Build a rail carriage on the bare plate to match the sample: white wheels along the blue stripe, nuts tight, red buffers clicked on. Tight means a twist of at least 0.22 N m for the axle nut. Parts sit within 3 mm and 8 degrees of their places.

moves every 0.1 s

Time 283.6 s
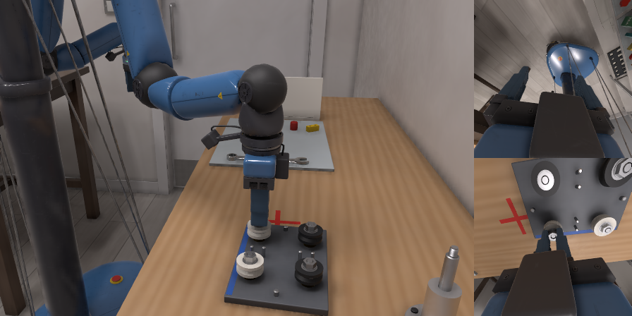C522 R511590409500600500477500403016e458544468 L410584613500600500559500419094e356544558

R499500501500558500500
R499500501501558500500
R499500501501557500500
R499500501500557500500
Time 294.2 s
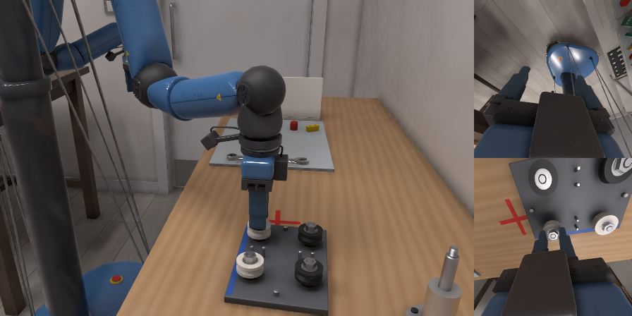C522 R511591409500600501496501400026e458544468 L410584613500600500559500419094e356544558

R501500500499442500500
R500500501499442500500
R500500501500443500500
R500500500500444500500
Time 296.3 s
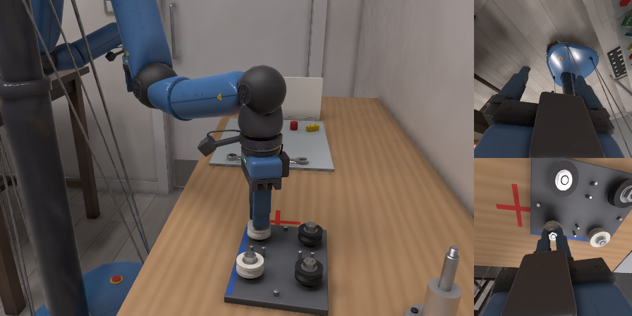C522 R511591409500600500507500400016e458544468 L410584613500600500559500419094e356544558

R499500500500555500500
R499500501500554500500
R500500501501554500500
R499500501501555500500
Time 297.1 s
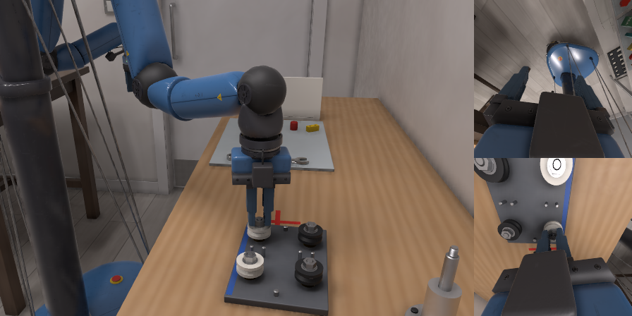C522 R511591409500600500400500506016e458544468 L410584613500600500559500419094e356544558

R500500501500548500500
R500500501500542500500
R500500501501535500500
R499500501501528500500
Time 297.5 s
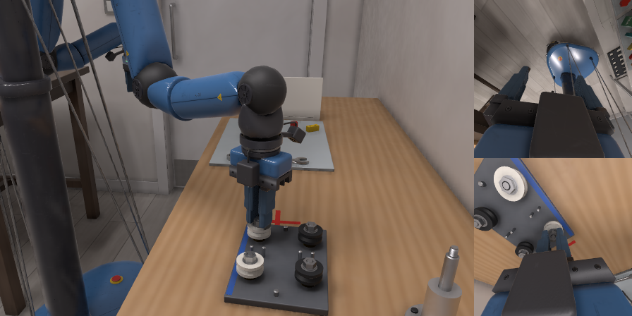C522 R511591409500600500424500565016e458544468 L410584613500600500559500419094e356544558

R499500500500521500500
R499500500500517500500
R499500500500513500500
R499500500500509500500
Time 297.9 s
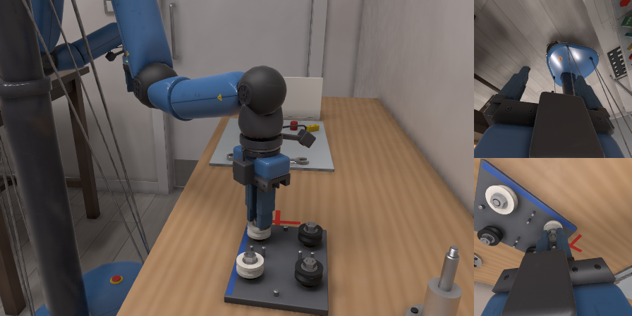C522 R511591409500600500442500582018e458544468 L410584613500600500559500419094e356544558

hold
hold
R499500501500501500510
hold
hold
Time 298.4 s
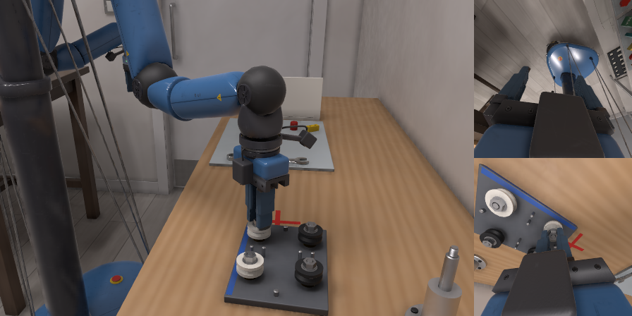C522 R511591409501600500445500583018e458544468 L410584613500600500559500419094e356544558

hold
hold
R500499500500501500500
hold
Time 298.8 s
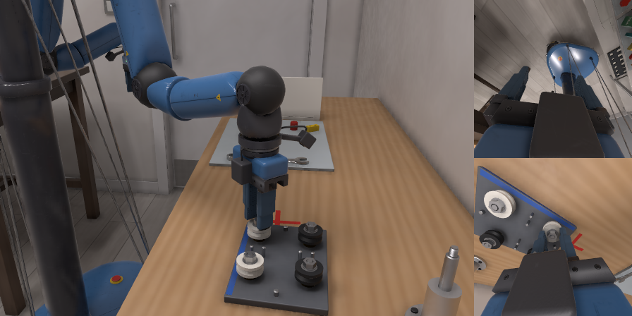C522 R510591409500600500446500584028e458544468 L410584614500600500559500419094e356544558

R501500499
hold
hold
hold
R500494500500492500500
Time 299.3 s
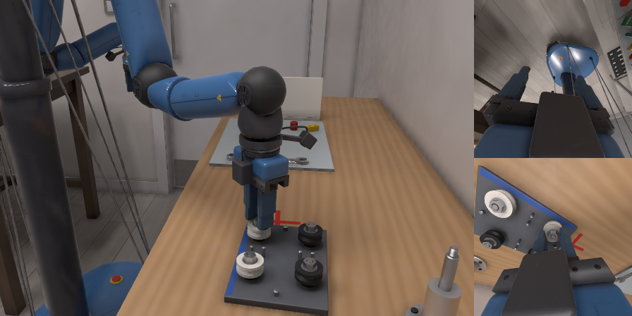C522 R511591409500600500446500584028e458544468 L410584613500600500559500419094e356544558

R501488503500484500500
R505486516500479500500
R510488531500476500500
R515492547500474500500
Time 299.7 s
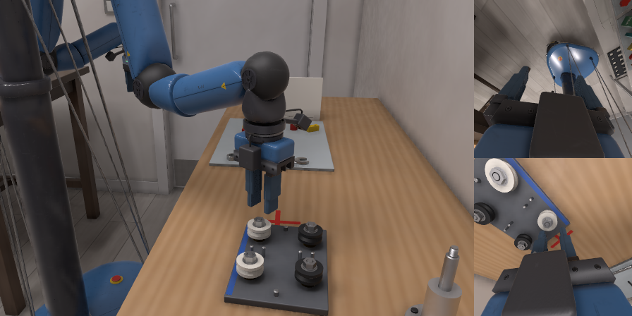C522 R512586414500600500426500568028e458545471 L410584613500600500559500419094e356544558

R519497558500472500500
R520499562500470500500
R521500563500468500500
R521501563501467500500
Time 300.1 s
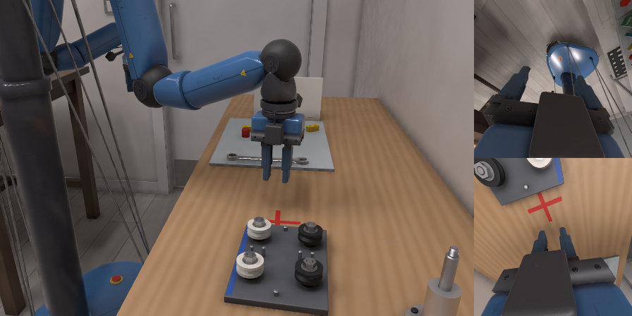C522 R522585443500600499403501522028e454547481 L410584614500600500559500419094e356544558

R521500564501466500500
R521500564501464500500
R521500563501463500500
R521500564501463500500
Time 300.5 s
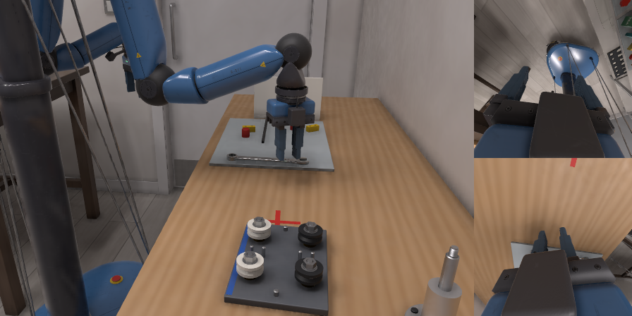C522 R531585471500600499405500468028e455547487 L410584613500600500559500419094e356544558

R522500564501463500500
R522500564501463500500
R522500564501463500500
R522500564501464500500
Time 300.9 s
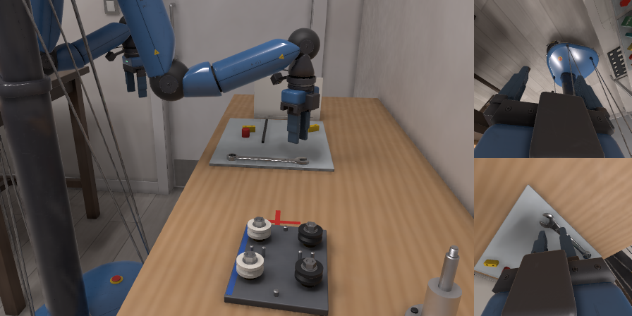C522 R540585500500600499438499421028e463545493 L410584613500600500559500419094e356544558

R522500564501465500500
R522499564501466499500
R522499564501467499500
R522499564501469500500
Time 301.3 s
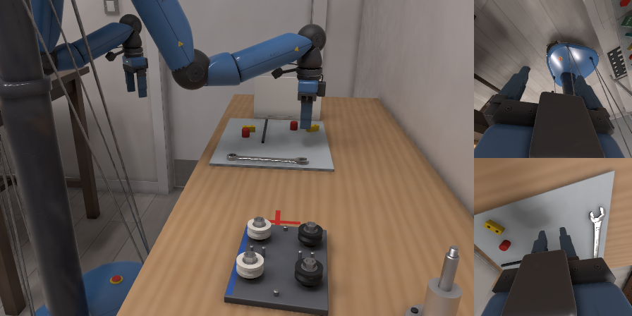C522 R549585528500600500487500401028e475540503 L410584613500600500559500419094e356544558

R521500563501471500500
R520503559501473500500
R518507553500476500500
R514511538501479499500
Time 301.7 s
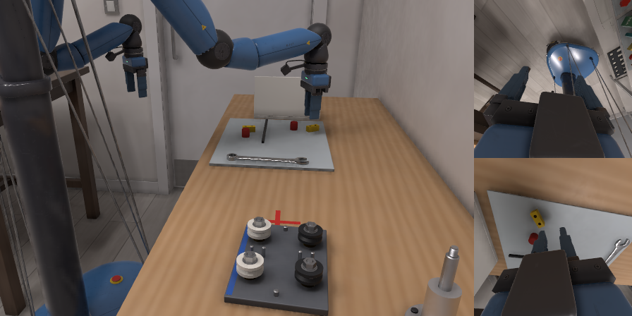C522 R557587554499600499528499404028e487530517 L410584614500600500559500419094e356544558

R509513523501482499500
R504511511501490499500
R502507504501497499500
hold
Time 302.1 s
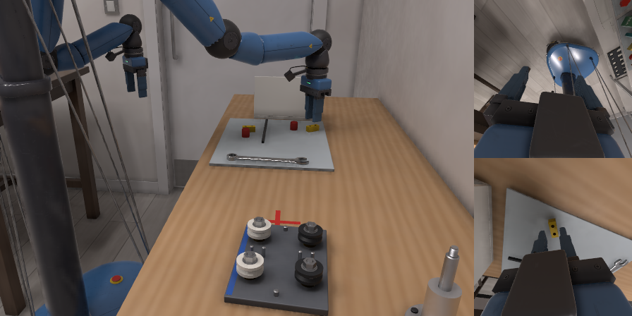C522 R560592561500600500544500410028e491525521 L410584614500600500559500419094e356544558

R500500500500500500500
R500500500
hold
hold
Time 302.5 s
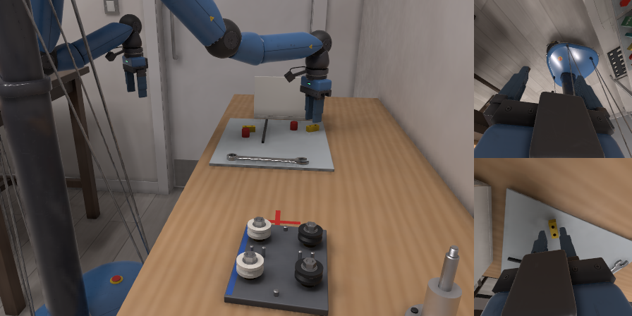C522 R560592561500600500544500410028e491525521 L410584613500600500559500419094e356544558

hold
R500506499
R499513499500499500500
R500516499
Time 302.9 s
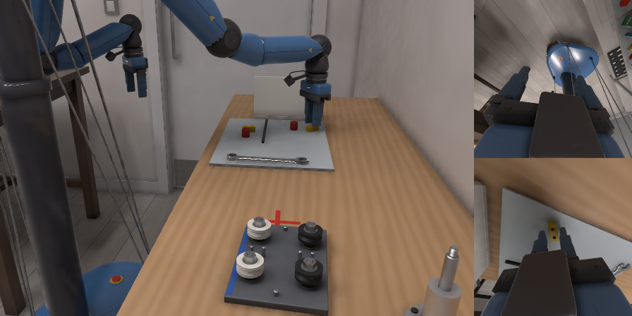C522 R560596561500600500545500411028e491525521 L410584613500600500559500419094e356544558

R500514500
R500508500
hold
hold
R500500500500500500472
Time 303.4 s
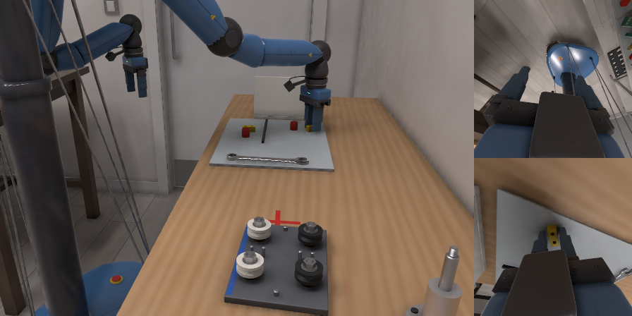C522 R560599561500600500545500411028e492524521 L410584613500600500559500419094e356544558

hold
hold
hold
hold
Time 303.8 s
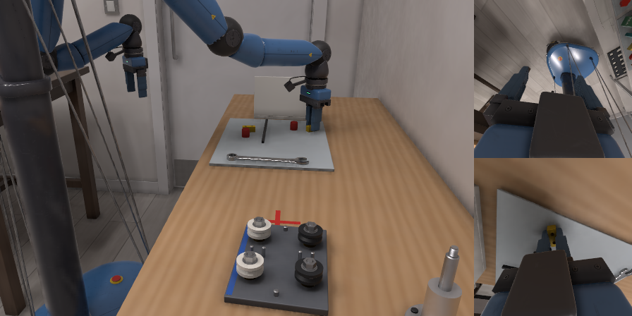C522 R560599561500600500545500411015e492524522 L410584613500600500559500419094e356544558

hold
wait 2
R499485500500501500500
R499471498500503500500
R498468488500504500500
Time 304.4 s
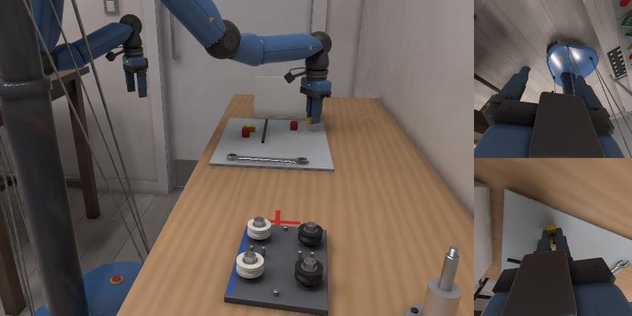C522 R560591560501600500543500410015e490526521 L410584614500600500559500419094e356544558

R495472475500505501500
R492481457500505501500
R489491441500505500500
R487497433500506500500
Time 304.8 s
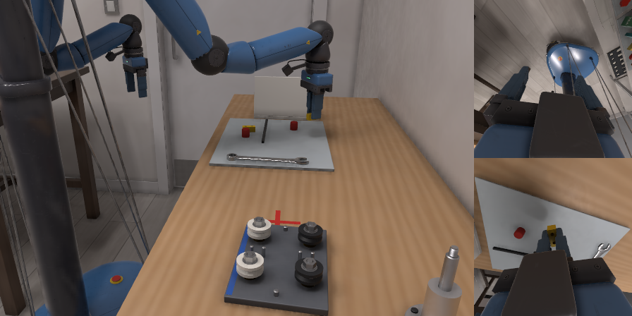C522 R556584539501600501535501406015e483534510 L410584614500600500559500419094e356544558

R487500432499507501500
R487501433499507501500
R487500433499507500500
R488500433499507500500
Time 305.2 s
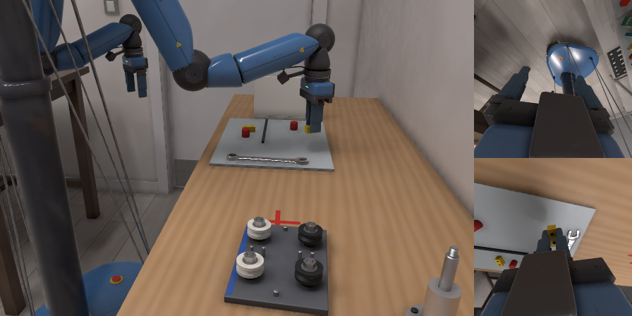C522 R551584510501600501525501403015e474541497 L410584613500600500559500419094e356544558

R487501433499507501500
R487501433499507501500
R488500432499508500500
R487500432500508500500
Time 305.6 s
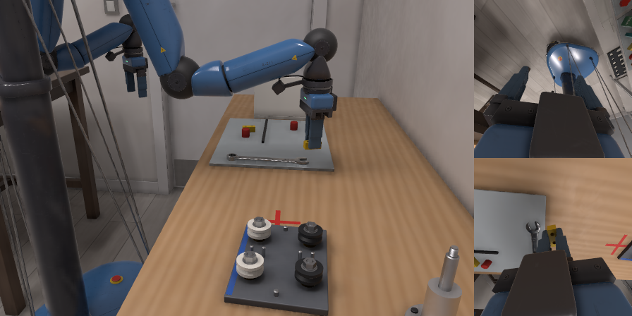C522 R546584484500600501515500401015e468544488 L410584613500600500559500419094e356544558

R487500433500507500500
R487500433499507500500
R488500432499508501500
R488500432499507501500
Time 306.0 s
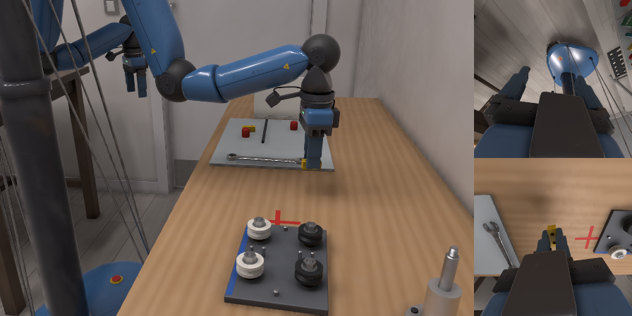C522 R540584450500600501503501400015e467543480 L410584614500600500559500419094e356544558

R488500432499507500500
R487501432499507500500
R487500432499506500500
R487499433499506500500
